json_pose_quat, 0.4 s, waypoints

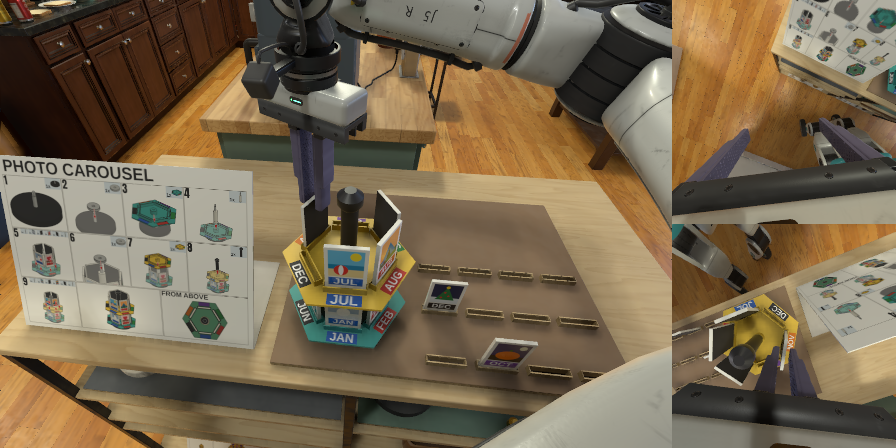R 497 -174 1042, 1 1 -100, 88 48 1, 18. L 403 362 1175, 0 0 -100, 0 -100 0, 128. Base. Head -26 44. Camera 144 -36 1350, 65 -32 -69, -44 -90 0
{"right": {"position": [0.497, -0.174, 1.042], "rotation": [0.001, 0.511, 0.860, 0.004], "gripper": 0.018}, "left": {"position": [0.403, 0.362, 1.175], "rotation": [0.000, -1.000, 0.000, 0.000], "gripper": 0.128}, "base": [0.000, 0.000, 0.000], "head": [-0.454, 0.767]}

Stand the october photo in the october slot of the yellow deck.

{"right": {"position": [0.472, -0.191, 1.109], "rotation": [0.001, 0.532, 0.847, 0.009]}}
